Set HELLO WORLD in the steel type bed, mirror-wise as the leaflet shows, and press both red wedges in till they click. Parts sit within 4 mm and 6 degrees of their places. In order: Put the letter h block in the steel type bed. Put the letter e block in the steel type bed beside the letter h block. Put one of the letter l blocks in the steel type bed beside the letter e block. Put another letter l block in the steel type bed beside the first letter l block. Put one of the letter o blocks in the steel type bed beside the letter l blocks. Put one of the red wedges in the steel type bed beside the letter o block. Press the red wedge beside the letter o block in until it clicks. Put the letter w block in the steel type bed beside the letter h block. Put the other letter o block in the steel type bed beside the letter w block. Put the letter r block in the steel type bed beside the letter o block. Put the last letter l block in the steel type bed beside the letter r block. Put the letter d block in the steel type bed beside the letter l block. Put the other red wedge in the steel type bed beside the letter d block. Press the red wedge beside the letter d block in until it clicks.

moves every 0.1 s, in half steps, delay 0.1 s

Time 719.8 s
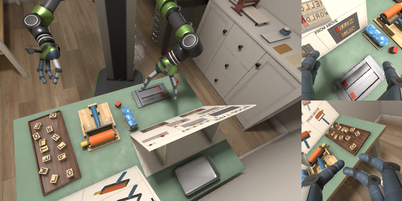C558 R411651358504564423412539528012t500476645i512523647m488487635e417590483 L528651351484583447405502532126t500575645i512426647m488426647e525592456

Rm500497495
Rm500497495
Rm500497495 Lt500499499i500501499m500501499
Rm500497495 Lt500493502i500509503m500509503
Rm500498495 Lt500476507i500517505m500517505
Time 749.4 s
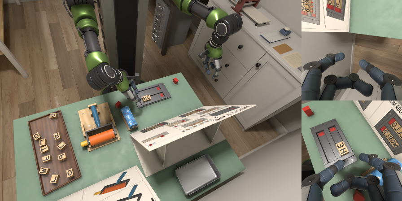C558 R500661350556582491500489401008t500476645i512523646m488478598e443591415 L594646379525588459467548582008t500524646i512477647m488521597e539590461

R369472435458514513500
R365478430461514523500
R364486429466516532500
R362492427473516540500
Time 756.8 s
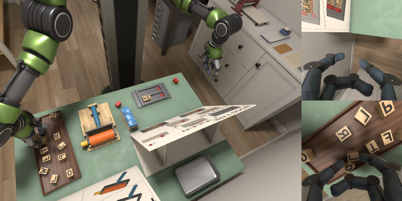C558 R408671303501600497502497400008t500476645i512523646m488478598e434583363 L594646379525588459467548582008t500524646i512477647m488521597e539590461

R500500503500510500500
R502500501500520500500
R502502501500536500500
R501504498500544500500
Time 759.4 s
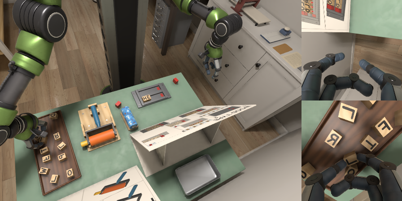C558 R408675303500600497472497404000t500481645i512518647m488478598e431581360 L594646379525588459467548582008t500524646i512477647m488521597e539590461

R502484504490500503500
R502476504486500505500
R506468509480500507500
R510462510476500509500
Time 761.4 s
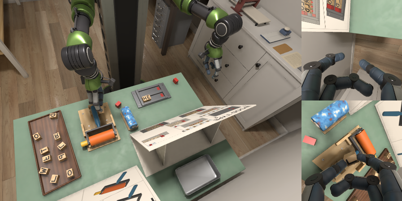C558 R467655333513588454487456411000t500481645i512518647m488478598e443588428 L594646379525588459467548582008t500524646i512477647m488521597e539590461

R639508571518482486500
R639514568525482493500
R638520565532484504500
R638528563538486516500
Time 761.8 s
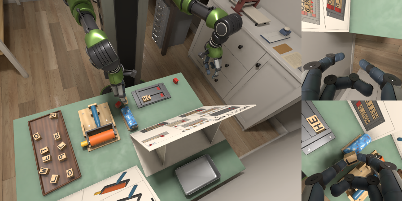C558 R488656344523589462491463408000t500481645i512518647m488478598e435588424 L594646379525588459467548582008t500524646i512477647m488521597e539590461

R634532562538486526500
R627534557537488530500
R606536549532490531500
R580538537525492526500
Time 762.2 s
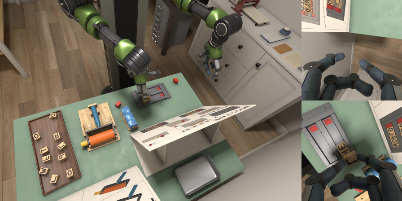C558 R510661355516597482502481402000t500481645i512518647m488478598e443592406 L594646379525588459467548582008t500524646i512477647m488521597e539590461

R546538522518494519500
R522536511
R504530505506498505500
R497522500
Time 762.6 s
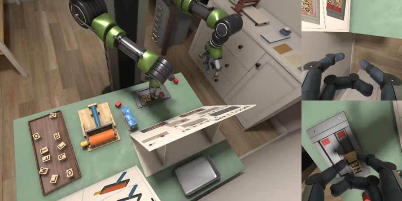C558 R522667361502600496508495400000t500481645i512518647m488478598e455592396 L594646379525588459467548582008t500524646i512477647m488521597e539590461

R496512499
hold
hold
hold
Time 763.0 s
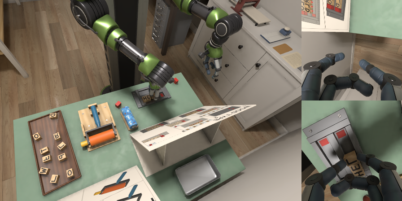C558 R522671361501600498508497400000t500481645i512518647m488478598e457591395 L594646379525588459467548582008t500524646i512477647m488521597e539590461

hold
hold
R497500500
hold
R497500500
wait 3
R496500502500502497500
R494504501500504497500
R494508501
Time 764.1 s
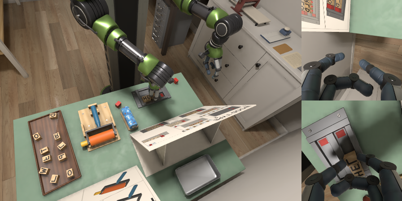C558 R522671361501600497508497400000t500481645i512518647m488478598e457591395 L594646379525588459467548582008t500524646i512477647m488521597e539590461

R496510499
R496510499
R496508499
R496506499
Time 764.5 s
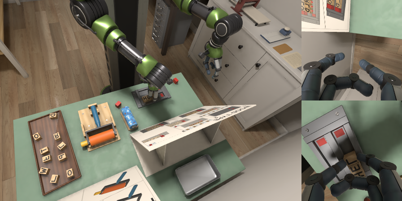C558 R521673361502600497506497400000t500481645i512518647m488478598e456591395 L594646379525588459467548582008t500524646i512477647m488521597e539590461

R496504499
R497502500
hold
hold
Rt500491500i500506500
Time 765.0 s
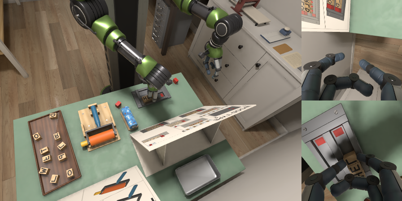C558 R521674361502600497506497400000t500481645i512518647m488478598e456591395 L594646379525588459467548582008t500524646i512477647m488521597e539590461

Rt500488500i500509500
Rt500488499i500510500
Rt500497500i500503500
Rt500504500i500498500
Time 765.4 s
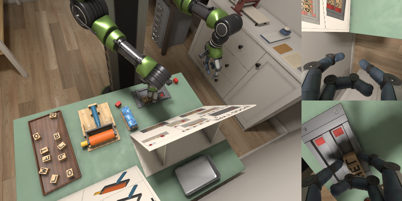C558 R521674361502600497506497400014t500471645i512525647m488478598e456591395 L594646379525588459467548582008t500524646i512477647m488521597e539590461

Rt500506501
Ri500497500
Rt500503500
hold
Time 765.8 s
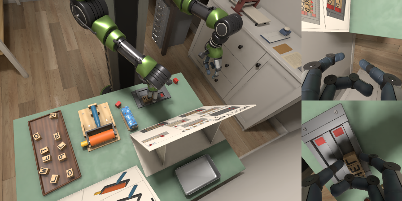C558 R521674361502600497506497400009t500475646i512523647m488478598e456591395 L594646379525588459467548582008t500524646i512477647m488521597e539590461

hold
R499492502
R497484500
R494470498497496498500
R486458492493492492500
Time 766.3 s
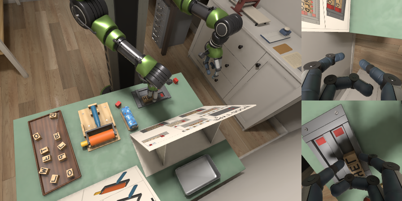C558 R521672361502600497507497400008t500476645i512523647m488478598e456591395 L594646379525588459467548582008t500524646i512477647m488521597e539590461

R471452479484480485500
R455450464472468477500
R436454445459452475500
R421458429448442476500
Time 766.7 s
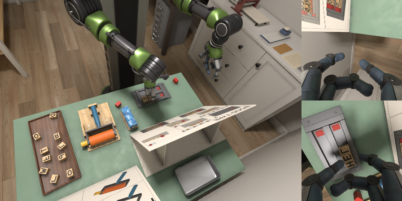C558 R516665356512598488518486403008t500476645i512523647m488478598e450592400 L594646379525588459467548582008t500524646i512477647m488521597e539590461

R410460416443432490500
R402462407442426507500
R399466398446424529500
R397472394453422547500
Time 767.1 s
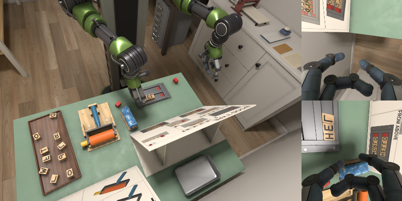C558 R504659343527591469546459421008t500476645i512523647m488478598e440591410 L594646379525588459467548582008t500524646i512477647m488521597e539590461

R396478388462422561500
R396486385472422569500
R397492384481424573500
R397494384487424575500
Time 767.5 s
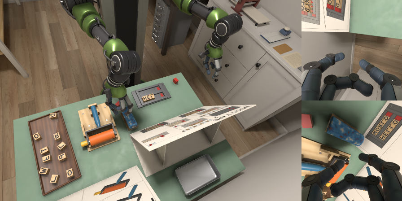C558 R485655322516589458589468467008t500476645i512523647m488478598e441591411 L594646379525588459467548582008t500524646i512477647m488521597e539590461

R394496384494422575500
R394500384500420574500
R394504384512420571500
R397510387523420567500
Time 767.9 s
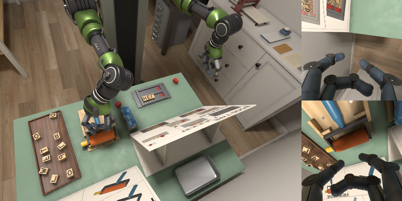C558 R469654305500591458600503506008t500476645i512523647m488478598e446592405 L594646379525588459467548582008t500524646i512477647m488521597e539590461

R399518388536422559500
R401526389545422551500
R403532393553426542500
R406534398558428533500
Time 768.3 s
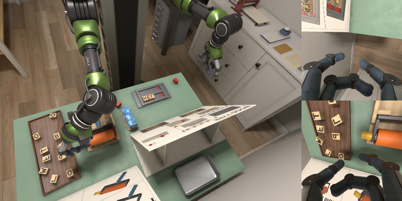C558 R450658284483595475576529558008t500476645i512523647m488478598e451591392 L594646379525588459467548582008t500524646i512477647m488521597e539590461

R416536408555436523500
R427536421549442514500
R444534438537456507500
R459530457525468503500
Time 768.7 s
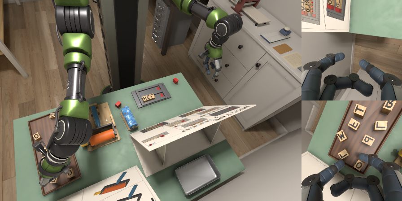C558 R436665270475597498546513588008t500476645i512523647m488478598e451587370 L594646379525588459467548582008t500524646i512477647m488521597e539590461

R478524476513482502500
R489518492
R498510499503496500500
hold
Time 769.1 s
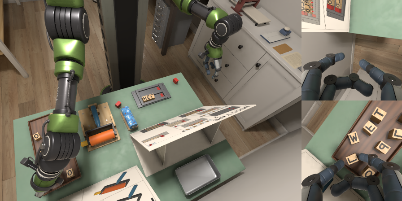C558 R432669265473596504536506593008t500476645i512523647m488478598e450582359 L594646379525588459467548582008t500524646i512477647m488521597e539590461

hold
hold
hold
R499504502
R499510502
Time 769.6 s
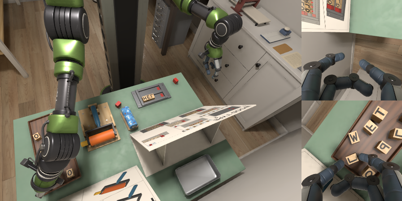C558 R432670265474596504536505593008t500476645i512523647m488478598e450582358 L594646379525588459467548582008t500524646i512477647m488521597e539590461

R499518502
R500524503
R502524501
R502518501
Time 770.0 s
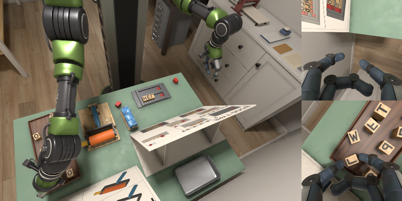C558 R432673265474596505536505593008t500476645i512523647m488478598e450581356 L594646379525588459467548582008t500524646i512477647m488521597e539590461

R502510501
hold
hold
hold
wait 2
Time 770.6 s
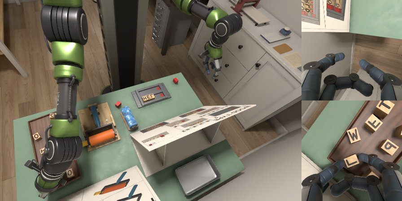C558 R432675265474596504536505593008t500476645i512523647m488478598e450579354 L594646379525588459467548582008t500524646i512477647m488521597e539590461

hold
R500498503
hold
hold
Rt500505500i500495500
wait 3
Rt500502500i500497499
Rt500503500i500496499
Rt500504500i500495498
Rt500505499i500494498
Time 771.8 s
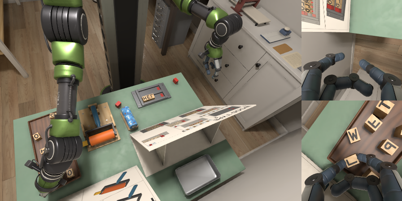C558 R432675265474596504536505593002t500480646i512519647m488478598e450580354 L594646379525588459467548582008t500524646i512477647m488521597e539590461

Ri500493498
Rt500504498i500492497
hold
hold
hold
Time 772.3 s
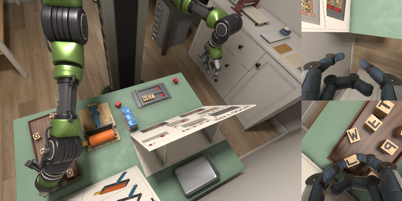C558 R432675265474596504536505593000t500481646i512518646m488478598e450580354 L594646379525588459467548582008t500524646i512477647m488521597e539590461

R500490503
R500482503
R504468505497502500500
R507458510496506499500
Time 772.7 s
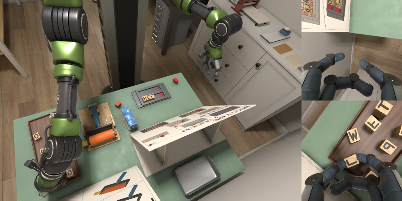C558 R432674265474596504536505593000t500481645i512518646m488478598e450580355 L594646379525588459467548582008t500524646i512477647m488521597e539590461

R517452520487514498500
R529450534479522495500
R546452552469532492500
R562454568460542487500
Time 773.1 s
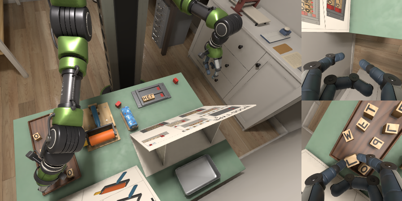C558 R436666269476597499544512589000t500481645i512518646m488478598e450584364 L594646379525588459467548582008t500524646i512477647m488521597e539590461

R576458582451554479500
R584460592445560469500
R590462600445566459500
R594464605450568453500
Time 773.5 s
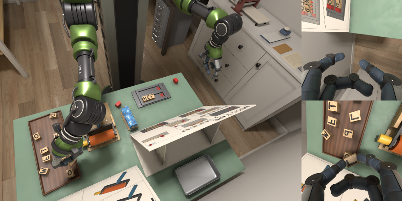C558 R449659281485596478570526566000t500481645i512518646m488478598e451591385 L594646379525588459467548582008t500524646i512477647m488521597e539590461

R598472610462572444500
R599480611474574438500
R602490611490574430500
R604496612504574428500
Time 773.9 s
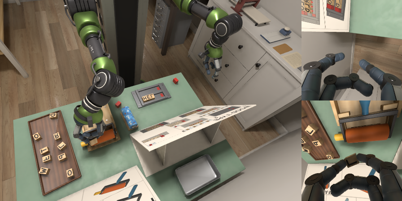C558 R465654299502591459596510526000t500481645i512518646m488478598e447592403 L594646379525588459467548582008t500524646i512477647m488521597e539590461

R605500613518574426500
R605502613526572427500
R607504614534572428500
R607506614541572431500
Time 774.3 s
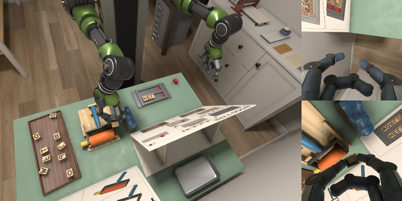C558 R483654318523589461594469484000t500481645i512518646m488478598e443591410 L594646379525588459467548582008t500524646i512477647m488521597e539590461

R607510614551572438500
R608516613559570447500
R609522611567570463500
R609528608572570476500
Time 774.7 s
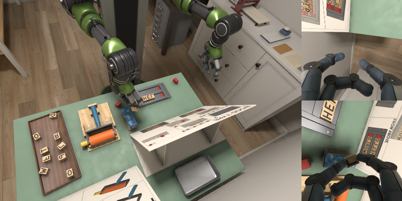C558 R499656334538588470567452444000t500481645i512518646m488478598e441591411 L594646379525588459467548582008t500524646i512477647m488521597e539590461

R609532605575570493500
R605536603572568506500
R592538591564562518500
R571542575552552521500
